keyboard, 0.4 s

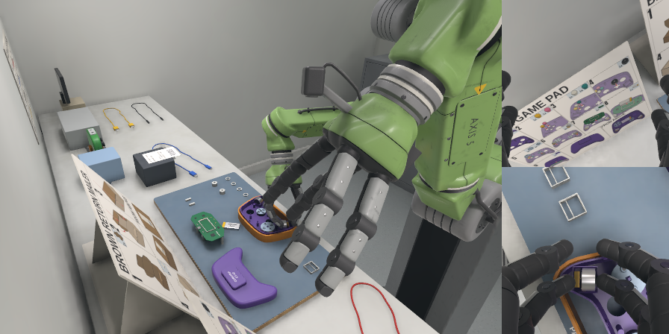R 95 556 664, 7 87 -49, -99 0 -14, 20, tips 18 -18 147, 18 18 146, -18 18 147, -18 -18 146. L 45 221 252, -60 76 -26, -5 29 96, 126, tips 18 74 147, 18 -74 147, -18 -74 147, -18 74 147. Base. Camera 622, 0 51 86, 100 0 0

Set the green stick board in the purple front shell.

R> r13 x1
